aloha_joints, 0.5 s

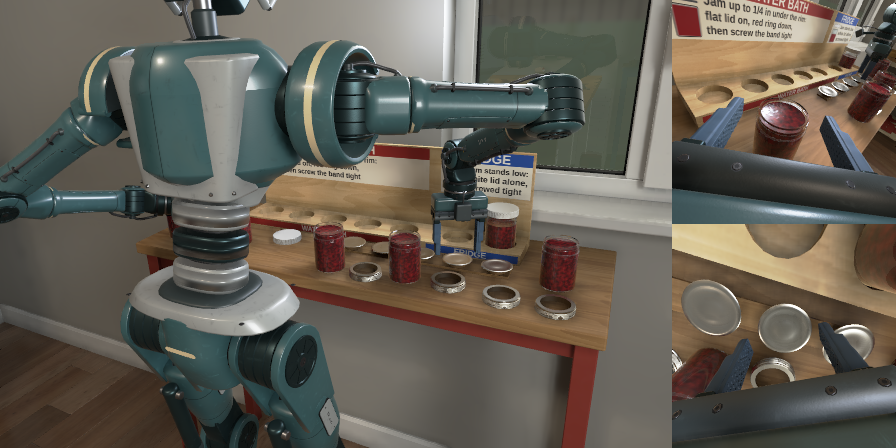R joints 85 59 -113 105 -99 65 -161, 415 -296 48, -1 0 -100, 49 -87 -1, 76. L joints -47 43 17 118 137 -37 77, 326 273 111, 69 -70 -18, -71 -70 -1, 88. Torso joints 473. Base. Camera -656 -590 531, 82 45 -36, 47 -88 -5
[-0.827, 0.744, 0.294, 2.061, 2.386, -0.643, 1.337, 0.80, 1.492, 1.032, -1.974, 1.833, -1.736, 1.134, -2.812, 0.69, 0.473, 0.000, 0.000, 0.000]

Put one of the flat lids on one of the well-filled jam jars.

[-0.630, 0.678, 0.084, 1.914, 2.321, -0.619, 1.275, 0.80, 1.451, 1.006, -1.981, 1.792, -1.755, 1.094, -2.815, 0.69, 0.473, 0.000, 0.000, 0.000]
